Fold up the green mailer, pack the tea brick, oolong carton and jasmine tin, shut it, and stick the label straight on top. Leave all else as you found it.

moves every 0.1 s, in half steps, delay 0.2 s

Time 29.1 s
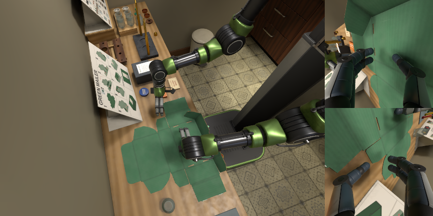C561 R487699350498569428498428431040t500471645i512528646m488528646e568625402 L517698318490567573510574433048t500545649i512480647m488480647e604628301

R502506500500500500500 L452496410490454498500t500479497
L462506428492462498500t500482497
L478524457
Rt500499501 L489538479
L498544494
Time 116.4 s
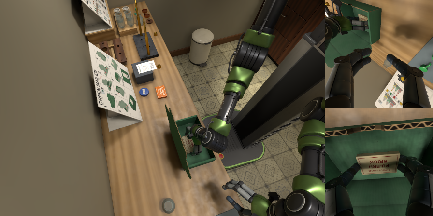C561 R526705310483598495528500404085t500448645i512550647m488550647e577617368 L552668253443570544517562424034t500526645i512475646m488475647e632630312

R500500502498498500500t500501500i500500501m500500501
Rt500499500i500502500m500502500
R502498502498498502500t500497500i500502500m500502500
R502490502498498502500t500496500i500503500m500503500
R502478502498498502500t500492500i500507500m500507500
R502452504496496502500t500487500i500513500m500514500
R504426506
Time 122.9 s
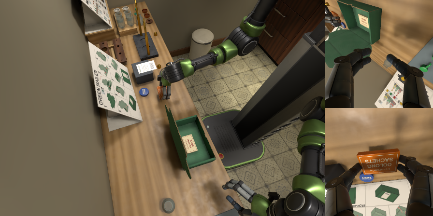C561 R494692379482598494525499403078t500453645i512548646m488548647e585629404 L552668254443570544517562424034t500526645i512475646m488475647e632630312

R569452356498494500500
R571462354496494500500
R571478350496494500500
R573492350
R573500348498494500500
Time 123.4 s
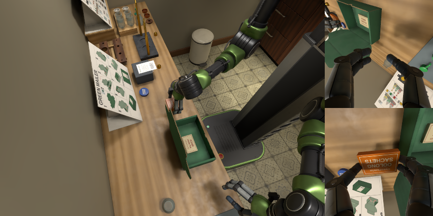C561 R508682350481598493528498404078t500453645i512548646m488548647e585628397 L552668254443570544517562424034t500526645i512475646m488475647e632630312

R573504348496494500500
R569508358
R558514381498498498500
R542532416500500498500
R524558455502502498500
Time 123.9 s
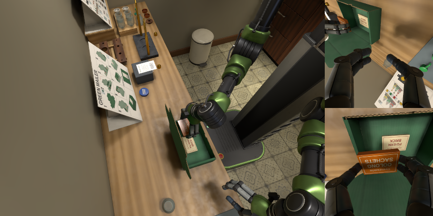C561 R522683319481598491531497405078t500453645i512548646m488548647e582623380 L552668253443570544517562424034t500526645i512475646m488475647e632630312

R511576483502502498500
R504580498502502498500
R502568502502502498500
R502554502
R502536500502504498500
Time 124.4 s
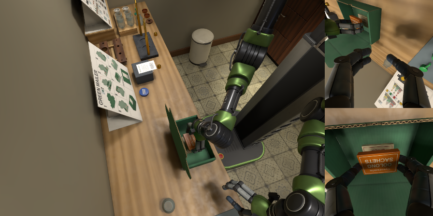C561 R526695310482598493530499405078t500453645i512548646m488548647e579619372 L552668254443570544517562424034t500526645i512475646m488475647e632630312

R502520500
R500508502
hold
hold
hold
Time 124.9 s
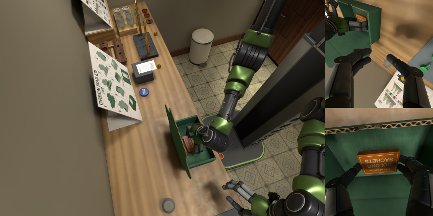C561 R526702310483598495529500404078t500453645i512548646m488548647e578618369 L552668253443570544517562424034t500526645i512475646m488475647e632630312

hold
hold
hold
R502498504
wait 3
R500498502t500515499i500486500m500487500
Rt500505500i500495500m500496500
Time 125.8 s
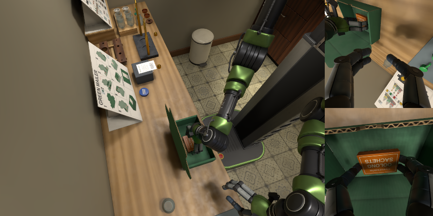C561 R526702311483598495528500404080t500452645i512549646m488549647e578618369 L552668253443570544517562424034t500526645i512475646m488475647e632630312

Rt500499500i500501500m500501500
Rt500498500i500502500m500502500
Rt500498500i500503500m500503500
Rt500497500i500504500m500504500
Rt500490500i500507500m500508500
Rt500492500i500505500m500505500
Rt500496500i500502500m500502500
hold
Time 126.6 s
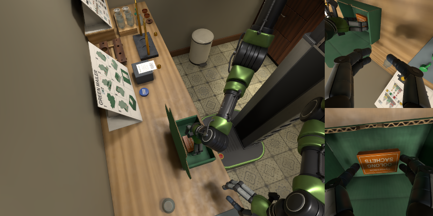C561 R526702311483598495528500404097t500443645i512556646m488557647e578618369 L552668253443570544517562424034t500526645i512475646m488475647e632630312

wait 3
R502490502
R502476502
R504450504
R504428506
R499408518500498500500
R490404537500492500500
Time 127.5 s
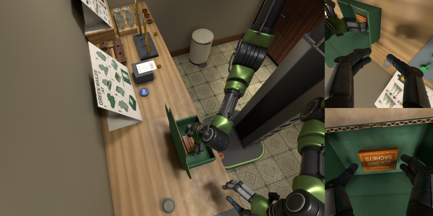C561 R526697311483598494529500404097t500442645i512556646m488557647e579619372 L552668253443570544517562424034t500526645i512475646m488475647e632630312

R467420572500484500500
R445444605502474500500
R426464632502468500500
R419474644502464500500
R417478648500464502500
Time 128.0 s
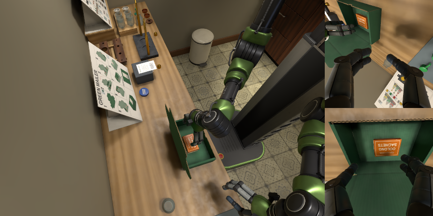C561 R521681322484598493538499408097t500442645i512556646m488557647e582625386 L552668253443570544517562424034t500526645i512475646m488475647e632630312

R415482646500464502500
R411490640500464502500
R402502635502464502500
R394516627502464502500
R388526622500464504500
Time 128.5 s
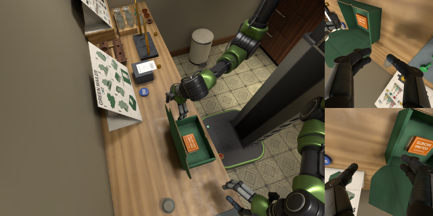C561 R503677351487598488561499421097t500442645i512556646m488557647e586629401 L552668254443570544517562424034t500526645i512475646m488475647e632630312

R384532618500464504500
R382534618500464504500
R382534618500464502500
R385536614500464502500
R406548595500472502500
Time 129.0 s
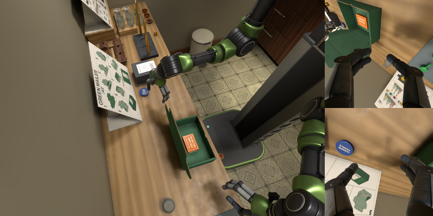C561 R479683376490599486579499439097t500442645i512556646m488557647e578628404 L552668254443570544517562424034t500526645i512475646m488475647e632630312

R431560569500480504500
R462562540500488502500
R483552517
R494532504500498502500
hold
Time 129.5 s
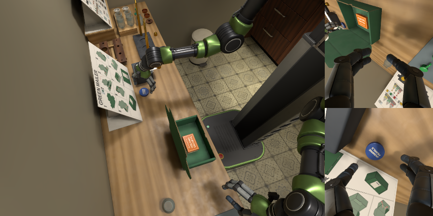C561 R463694392493598484589499454097t500442645i512556646m488557647e567625406 L552668254443570544517562424034t500526645i512475646m488475647e632630312

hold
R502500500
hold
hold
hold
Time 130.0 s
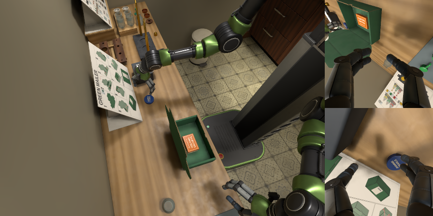C561 R463697392492598484589500454097t500442645i512556646m488557647e567625406 L552668254443570544517562424034t500526645i512475646m488475647e632630312

hold
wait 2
R511496485
R521494469
R537490444
R548492426
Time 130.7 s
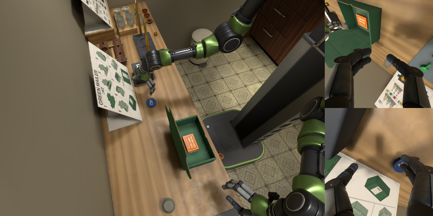C561 R464697390492598484589500454097t500442645i512556646m488557647e568625406 L552668254443570544517562424034t500526645i512475646m488475647e632630312

R554496417
R552504421
R539506442
R524506465
R511502483
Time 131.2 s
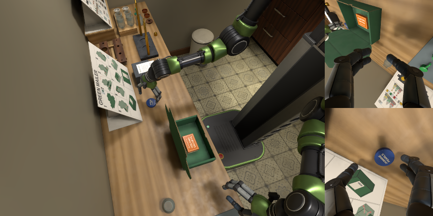C561 R474697375492598485589500454097t500442645i512556646m488557647e574627403 L552668254443570544517562424034t500526645i512475646m488475647e632630312

hold
hold
hold
R500508500t500506500i500495500m500496500
R500520500t500513500i500487500m500488500
R498536500t500513500i500487500
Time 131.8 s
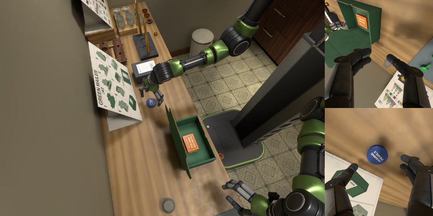C561 R475697373492598484589500454097t500443645i512556646m488557647e575627403 L552668254443570544517562424034t500526645i512475646m488475647e632630312

R498546500t500513500i500487500m500488500
R500544500t500513500i500488500m500488500
R502534500t500512500i500488500m500488500
R502518500t500512500i500488500m500488500
Rt500500501i500498500m500497500
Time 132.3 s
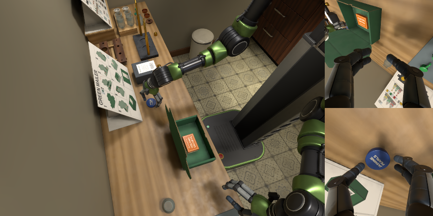C561 R474705372492598484589500454059t500463645i512538646m488539647e572626402 L552668254443570544517562424034t500526645i512475646m488475647e632630312

Rt500506499i500494499m500497499
Rt500514496i500488498m500493498
Rt500520494i500485497m500488497
Ri500484497
Rt500520495i500481497m500487497
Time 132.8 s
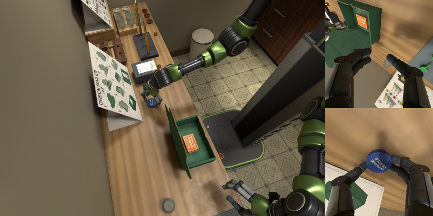C561 R474706372492598484589500454050t500467645i512536646m488532646e572626402 L552668254443570544517562424034t500526645i512475646m488475647e632630312

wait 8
R502492502
R504480500
R510454496500502500500
R521432487500506500500
R551426470500516500500
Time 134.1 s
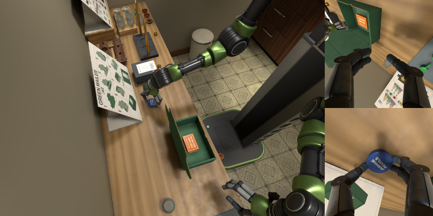C561 R474705372492598484589500454049t500468645i512536647m488532646e573626402 L552668254443570544517562424034t500526645i512475646m488475647e632630312

R584432448500526500500
R611438431500536500500
R624444420500540500500
R632446416500544500500
R632450414500544500500
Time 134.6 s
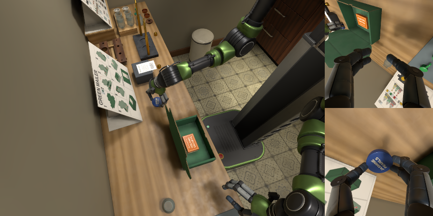C561 R488691363489598486580500441049t500468645i512536647m488532646e585629403 L552668254443570544517562424034t500526645i512475646m488475647e632630312

R626456406500544498500
R613464396500544498500
R592478377500544498500
R575492360500544498500
R561502349500544498500
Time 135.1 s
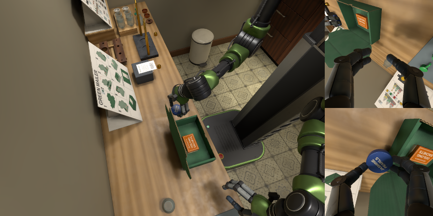C561 R513682344485598490558501419049t500468645i512536647m488532646e588629399 L552668254443570544517562424034t500526645i512475646m488475647e632630312

R555506349500542498500
R544514376500534498500
R534526408498524498500
R522548451498514498500
R511566477
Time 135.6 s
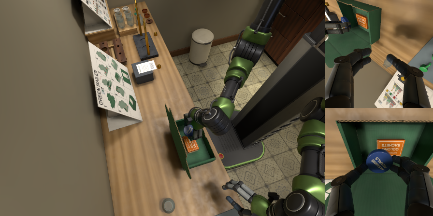C561 R524683315483598495533501405049t500468645i512536647m488532646e580621376 L552668253443570544517562424034t500526645i512475646m488475647e632630312

R504568496
R502558502
R500540502
R502528502
hold
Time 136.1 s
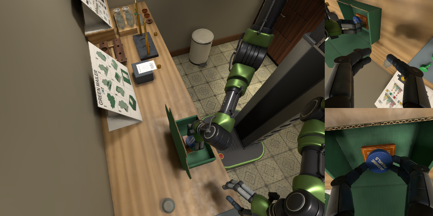C561 R526695311483598495528500404049t500468645i512536647m488532646e578619371 L552668254443570544517562424034t500526645i512475646m488475647e632630312

hold
hold
hold
Rt500510498i500490498m500493499 L486494503494506498500t500509500i500491500m500491500
R500500502500498502500t500499500i500499500m500499500 L470490503486512497500t500517500i500483500m500483500
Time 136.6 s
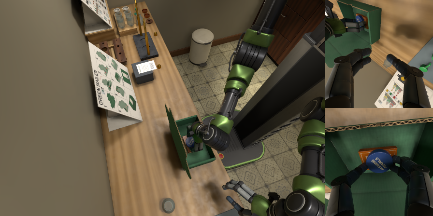C561 R526698310483598494528499404049t500468645i512536647m488532646e578619371 L552668254443570544517562424034t500526645i512475646m488475647e632630312

R500500502498498502500t500499500i500501500m500501500 L446482505474524495500t500524500i500476500m500476500
Rt500498500i500503500m500503500 L428478507464532494500t500520500i500479500m500479500
R502492504496498502500t500497500i500504500m500504500 L416474508458538492500
R502478504t500491500i500508500m500509500 L412474508456540492500
R504452504496496502500t500483500i500516500m500516500 L412474508456540492500
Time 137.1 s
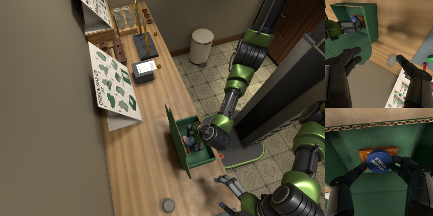C561 R526698311483598493529499404055t500464645i512539646m488535646e579619372 L542665254453579539506547412087t500553646i512449647m488449647e628631306

R506426508496496502500t500484500i500513500m500516500 L414476506456540492500
R508412532494490504500i500508500 L426480508462534494500
R505406562492486504500t500496501i500502500 L442484507468528496500
R499418602490478504500 L466488510480518497500
R492432631488474507500 L485492511
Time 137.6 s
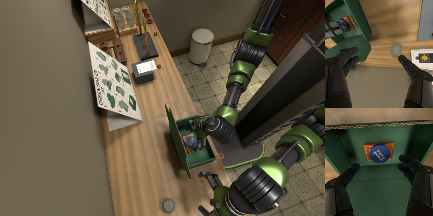C561 R527684314481598489534496406089t500446645i512553647m488552646e583624381 L525662254467591525483520403090t500554645i512447647m488447647e619630300

R485444649488472507500 L499494512
R479448653486470507500 L502496510
R463448636486470507500 L504498510
R439448611486470507500 L502498510
R408448577488470507500 L502498510
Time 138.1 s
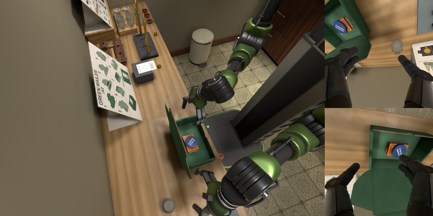C561 R523672342481595476553489416090t500446646i512553647m488553646e596630407 L523661256468592522479515403090t500554645i512447647m488447647e618630300

R384450548488470509500 L502498510
R381456520488472509500 L501500518
R396464499490478506500 L497504530
R438482467494486504500 L489508555
R479498439496492504500 L482512577
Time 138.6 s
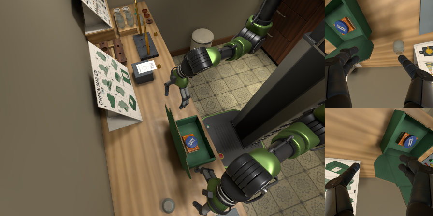C561 R502662351484592464569484430090t500446646i512553647m488553646e592630407 L523661259468592522479515403090t500554645i512447647m488447647e620630301

R512512415 L477516595
R526518407500502500500 L477518599500498500500
R526514415502512498500 L478516587500490500500
R523512431504524496500 L481514569500478498500
R520506455504538494500 L490508547500464494500
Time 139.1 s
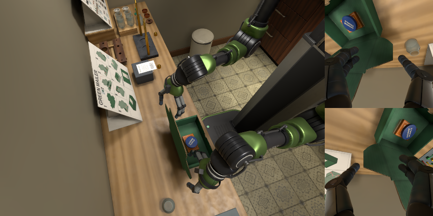C561 R502664335484591463570484431090t500446646i512553647m488553646e586629400 L519664277468592521481515403090t500554645i512447647m488447647e621630303

R519500475504548492500 L500500532502452492500
R521496489500554490500 L511496523506446492500
R524492495495554488500 L519492521512446493500
R526488495487552485500 L519488521520448495500
R526484491477546481500 L517484521530454497500
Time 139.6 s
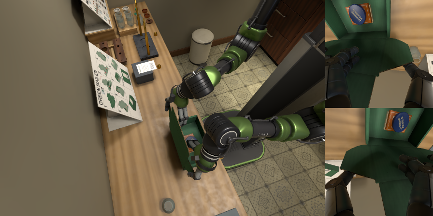C561 R505665329478593470544482412090t500445646i512553647m488552646e582627393 L519665284467594513512518402091t500555645i512447647m488448647e619630304

R520480491467538478500t500500499 L513482517540462500500t500499500
R516480493457528476500 L509480514548472504500
R510480498451520476500 L506480510552480507500m500498499
R508480500447516479500t500503500m500502500 L506480506557486511500t500498501
R506482504443512481500 L506482502557490515500t500497501
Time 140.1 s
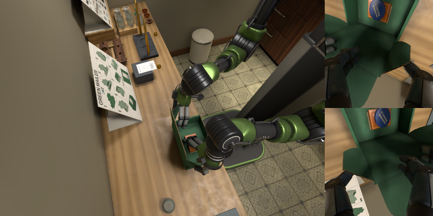C561 R509661327483587454517457412093t500443645i512553647m488552646e582628395 L521662287462588529536543417092t500556645i512447647m488447647e617630303

R504484506441510483500t500505501 L506484500559490519500t500496501
R502488508439508485500t500506501 L508488496557492521500m500501501
R500490510439506487500t500506501 L508490494557494523500t500495501
R501492512437504489500t500506501m500499500 L508492490557498525500t500495500
R501492516437502491500t500506501 L507494488557498527500
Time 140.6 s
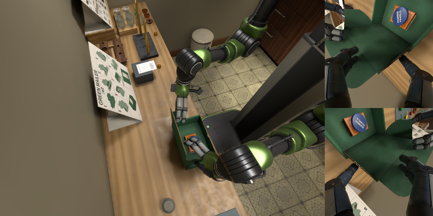C561 R510658328488564424504424436092t500444645i512553647m488554646e588630404 L522658287449564557533576444092t500555646i512447647m488447647e620630301

R501494520437504491500 L509494484557496529500
R499496522437506491500 L511496481555494527500
R497498524437508489500 L511498479557490525500
R495502526439510487500 L511500477557490523500
R495504528439512485500 L511502475559488521500
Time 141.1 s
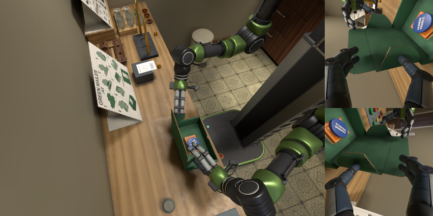C561 R509656331489526404497403474089t500447646i512553647m488553646e596630410 L523657284439527574517596480089t500553645i512447647m488447647e621630300

R495506528441512485500 L511504475557488519500
R495506526445512487500t500502501 L511506477551490518500t500499501
R495506522455510484500t500501501 L509506482545490516500
R493504514473508477500t500500501 L507504488531494511500
R488502505490504468500t500499500 L506502496518496507500t500501500
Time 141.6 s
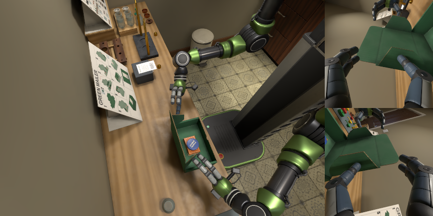C561 R508657336482489402486402514087t500449646i512553647m488553646e598631412 L525657279432489573504598519088t500552646i512447647m488447647e620630297

R484500499504502458500
R480502495511500447500t500499499
R478504493513498443500t500499499
R478506493515496441500t500499499
R480508493515496445500 Lt500501500
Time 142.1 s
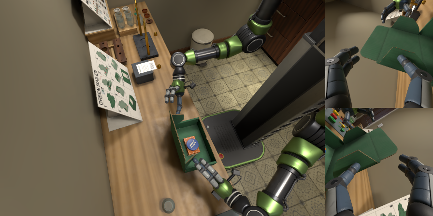C561 R504658336477495403458411514088t500447646i512553647m488553646e593630410 L525657278431481570501596527089t500553646i512447647m488447647e619630297

R484506493516496453500
R490504490521492471500t500499500
R495498486525484489500 Lt500502499
R501494480532476504500t500498500 L500498502500500500500
R505490476539470514500
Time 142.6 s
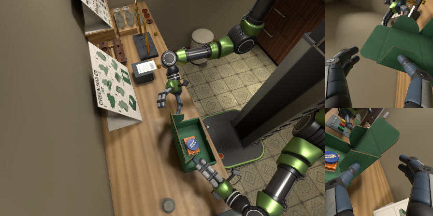C561 R501659335483514402434425501089t500447645i512553647m488553646e582629408 L525657278431481570501596527089t500553646i512447647m488447647e619630297

R509492478537468522500 L502500502500502500500
R515492481531470527500 L506502502500504502500
R530496493516478535500t500499501 L514506503500506506500
R542500504500484544500t500500501 L522510507498508508500
R557508513487488553500 L533516510498508508500
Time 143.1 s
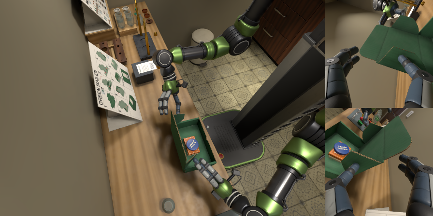C561 R503659331499535406448420470091t500445645i512553647m488553646e577628405 L526658278433481571501596527090t500554645i512447647m488447647e619630296

R563512519481490555500 L539522514498508504500
R567520521479492557500m500499500 L537526514500506494500
R565526521479492557500t500504500i500497500m500496500 L531530513499506486500t500501501
R561532519481486555500t500508500i500493500m500494500 L527532515493508486500
R557538517483482553500t500510500i500491500m500492500 L525532517486514493500
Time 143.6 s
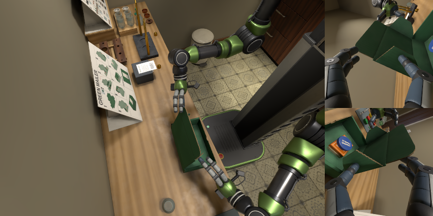C561 R515661334495524403485404477090t500445646i512554647m488552646e597631411 L533662280436482575502597526091t500555645i512447647m488447647e620630297

R551542516485478553500t500505500i500494500m500496500 L525532521474518505500
R549546516485478553500t500505500i500493500m500496500 L525532523465522516500
R545548514486480551500i500493500 L527534525459520526500
R541548514488484549500t500502500i500494500 L529532523459516532500t500499500
R531538511492490536500t500501500i500496500m500500501 L525528521465510530500
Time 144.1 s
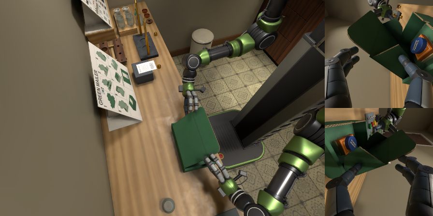C561 R525670337503512401524404489077t500452646i512549647m488544646e610630415 L538670284446494584500600507092t500556646i512447647m488447647e622630299

R518524507495494524500t500499500m500501500 L519522515475506523500
R510512504i500497500 L510512510t500498500
Rt500498500i500498500m500501500 L506506506494500506500
Lt500498500
L502498502
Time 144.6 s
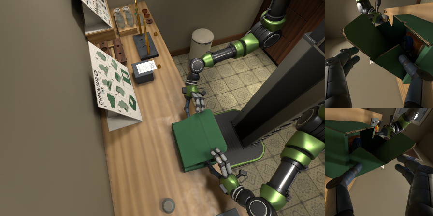C561 R529675338505509401541409494077t500452646i512548647m488545647e613629416 L542674287451501587486599491091t500555646i512447647m488447647e625630303

Lt500498500
hold
R502500502500500502500 L500496500498500496500
R500498504504500502500 L498496494493500488500t500498500
R500496506512500503500 L495494488487502477500
R500494508520498505500t500499500 L495494482478502465500t500498500
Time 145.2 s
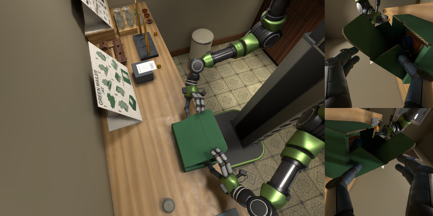C561 R529675338505510401541409493078t500451646i512548647m488545647e613629416 L542674287450502587487599490091t500555645i512447647m488447647e625631303

R500492508522498507500 L493492478472504457500
R500494508520500507500t500495500i500505500m500508500 L495494476470502451500
R500496506516500505500i500506500 L505496480474504451500
Ri500506500 L525500487480504455500t500501500
Ri500504500 L540502498490504464500
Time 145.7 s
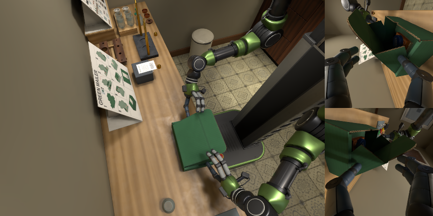C561 R529674339505523403544412482084t500448646i512550647m488549647e615629417 L540674283456529585513596474089t500553645i512447647m488447647e623630301

L546504506501504474500
R502498502 L539502516515504489500
L523502523530504507500
Ri500499500 L509502526539504516500
L499504524539502520500
